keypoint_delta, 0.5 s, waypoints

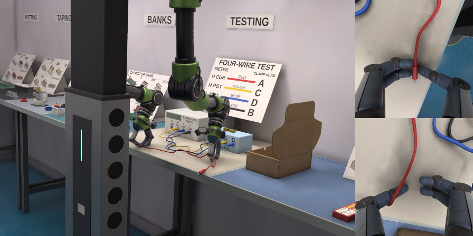R 175 525 1767, 2 100 7, 29 -8 95, 20, tips 0 -19 129, 12 18 131, -12 18 131. L -140 529 1938, 3 100 3, -68 4 -73, 8, tips 0 16 128, 12 -9 131, -12 -10 131. Base. Camera 528, 1 19 98, 100 -5 0

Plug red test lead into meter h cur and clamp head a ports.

R501500501501500504498500495t500500500i500500500m500500500 L501505502508499507497499495t500489494i500509494m500510494 B500500500
